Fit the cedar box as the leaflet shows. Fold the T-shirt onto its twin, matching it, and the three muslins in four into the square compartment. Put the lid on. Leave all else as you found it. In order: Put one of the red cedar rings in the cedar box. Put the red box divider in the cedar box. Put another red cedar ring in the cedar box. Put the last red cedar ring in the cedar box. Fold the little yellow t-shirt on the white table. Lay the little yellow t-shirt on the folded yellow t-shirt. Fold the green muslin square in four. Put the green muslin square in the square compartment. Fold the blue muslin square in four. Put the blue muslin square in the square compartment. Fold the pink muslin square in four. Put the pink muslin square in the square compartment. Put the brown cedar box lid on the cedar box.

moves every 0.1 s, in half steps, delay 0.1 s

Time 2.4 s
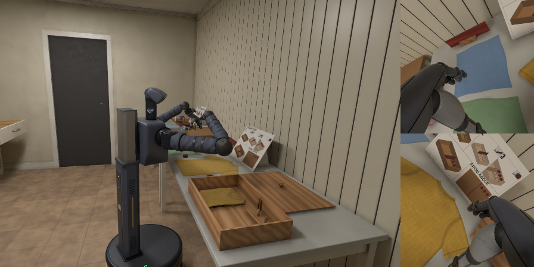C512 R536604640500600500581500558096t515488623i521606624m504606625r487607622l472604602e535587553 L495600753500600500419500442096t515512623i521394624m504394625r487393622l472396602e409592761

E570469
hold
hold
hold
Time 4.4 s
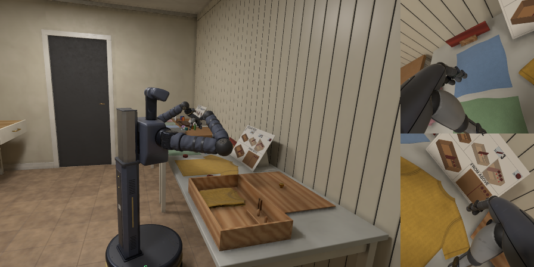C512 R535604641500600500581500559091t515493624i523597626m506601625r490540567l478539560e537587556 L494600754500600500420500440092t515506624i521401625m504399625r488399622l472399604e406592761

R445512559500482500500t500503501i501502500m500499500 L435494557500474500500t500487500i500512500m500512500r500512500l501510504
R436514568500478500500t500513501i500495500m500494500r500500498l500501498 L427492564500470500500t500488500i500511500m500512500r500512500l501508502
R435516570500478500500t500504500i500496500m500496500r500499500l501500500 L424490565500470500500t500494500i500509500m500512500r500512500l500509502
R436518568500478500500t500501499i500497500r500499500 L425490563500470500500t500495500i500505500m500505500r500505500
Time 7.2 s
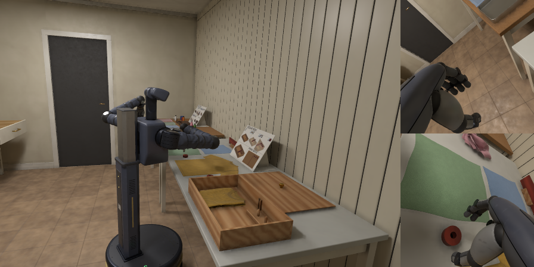C512 R476638720500600500521500598068t515505624i523588626m506589625r490540566l479539560e526601637 L373593786501600500527500404050t515486624i521421625m504421625r488420622l473418609e321578716

L500498500
R500502500
R502508501 L500500500
R501518503
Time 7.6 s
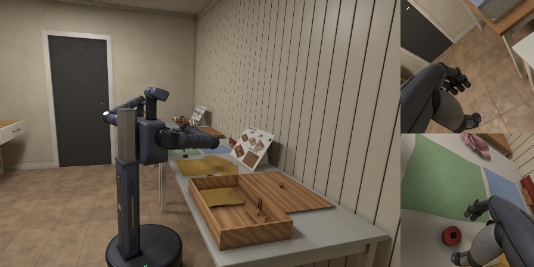C512 R476638720500600500521500598068t515505624i523588626m506589625r490540566l479539560e526601637 L372593786500600500527500404050t515486624i521421625m504421625r488420622l473418609e322578716

R502528505e497510501
R502534505e498510499
R501534503
R502530501
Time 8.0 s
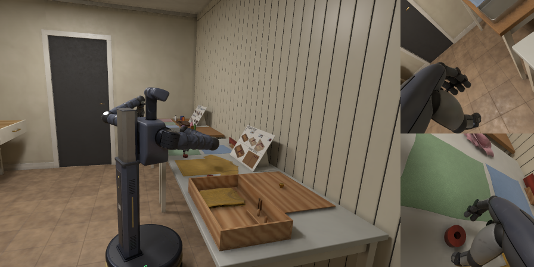C512 R477645721500600500521500598068t515505624i523588626m506589625r490540566l479539560e525604636 L372593786500600500527500404050t515486624i521421625m504421625r488420622l473418609e322578716

R502528501
R500526500
R500520500
R500512500
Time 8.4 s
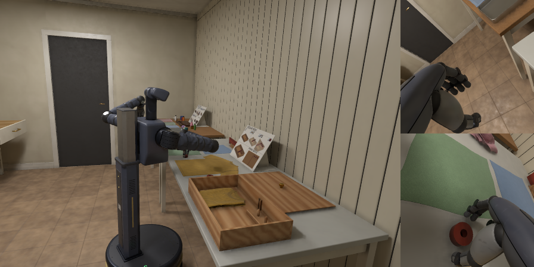C512 R477651721500600500521500598068t515505624i523588626m506589625r490540566l479539560e525607636 L372593786500600500527500404050t515486624i521421625m504421625r488420622l473418609e321578716

R500506500
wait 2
Rt500501500m500499500
Rt500510500i500492500m500491500
Rt500513500i500489500m500488500
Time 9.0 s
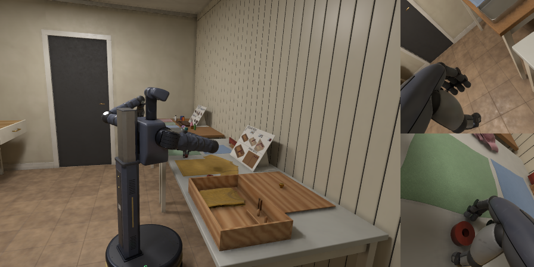C512 R477652722500600500521500598068t515505624i523588626m506589625r490540566l479539560e525608636 L372593786500600500527500404050t515486624i521421625m504421625r488420622l473418609e321578716

Rt500512500i500489500m500488500
Rt500510500i500488500m500488500
Rt501500500i500499500m500499500
Rt501505499i500497499m500498499r500500498l500500498
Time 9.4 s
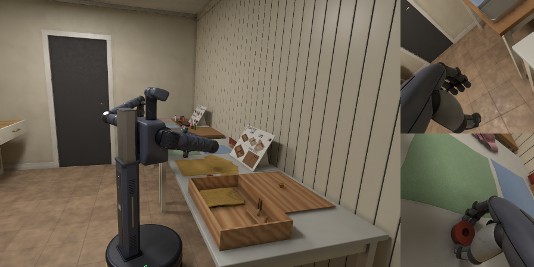C512 R477652721500600500521500598039t515519625i524574626m506573625r490540566l479539560e525608636 L372593786500600500527500404050t515486624i521421625m504421625r488420622l473418609e321578716

Rt501512498i500496499m500497499r500500497
Rt501514497i499492498m500493498l501500497
Rt500513498i499492499m500493499r500500497
Rm500492499r500500497l501501498
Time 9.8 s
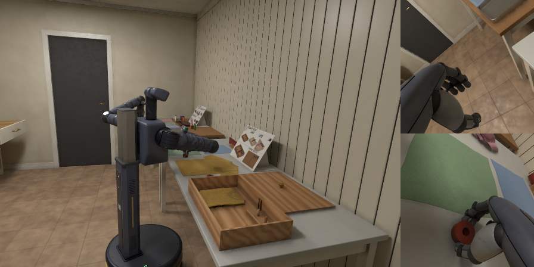C512 R477652721500600500521500598037t516521624i524574625m506574625r490540564l479539558e525608636 L372593786500600500527500404050t515486624i521421625m504421625r488420622l473418609e321578716

Rl500500498
Rm500493498r500500497l500500498
Rt501514497l500500498
R500490500
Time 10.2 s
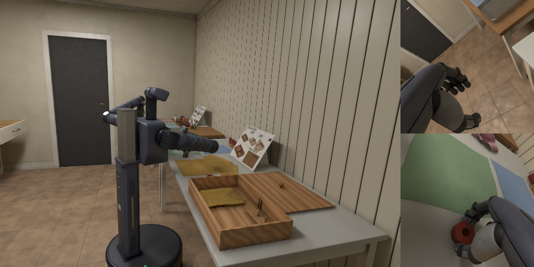C512 R477652721500600500521500598037t515520624i523573625m506572625r491540560l479540554e525608636 L372593786500600500527500404050t515486624i521421625m504421625r488420622l473418609e321578716

R500476500m500494498r500501497l500501498
R498460499
R501444498
R502434496r499501499l500501499
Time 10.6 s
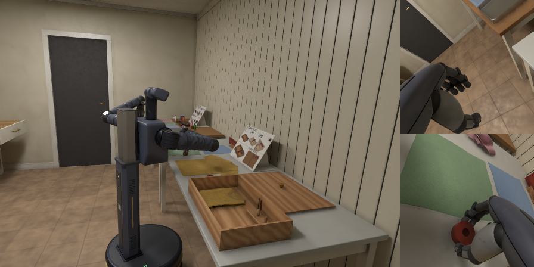C512 R477643721500600500521500598037t515521624i523573625m506573625r491541557l479541552e525604637 L372593786500600500527500404050t515486624i521421625m504421625r488420622l473418609e321578716

R503432495t501509499i500495499m500496499l500501499e507454504
R512434486500502500500r499501499l500501499e512456495
R526434471500506500500r500502499
R540446453500508500500i499496499
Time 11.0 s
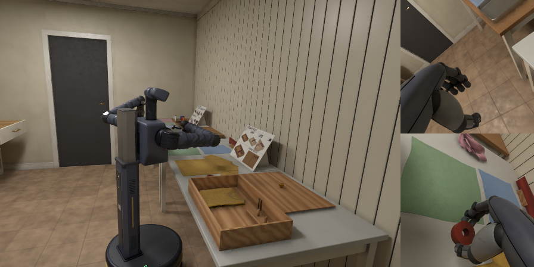C512 R480628718500600500523500597038t515520624i524573625m506573625r490542556l478542551e528595635 L372593786501600500527500404050t515486624i521421625m504421625r488420622l473418609e322578716

R551462439500510500500
R560474432497512501500
R560476430497512501500t501512497i499494499m500494498
R560478430500512500500t501513497
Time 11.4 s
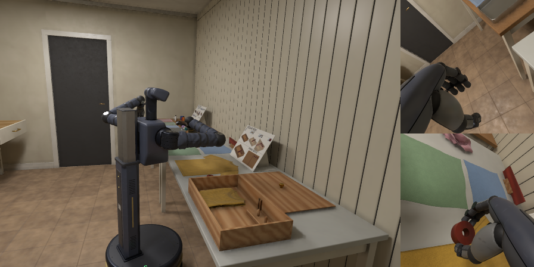C512 R490622705500600500530500595038t515520624i524573625m506573625r490543556l478542551e534593625 L373593786501600500527500404050t515486624i521421625m504421625r488420622l473418609e322578716

R561480428500512500500t501514497i499493499e527488420
R561480428498512499500 Le500500500
R561480428498512499500m500493498
R561480428500512500500
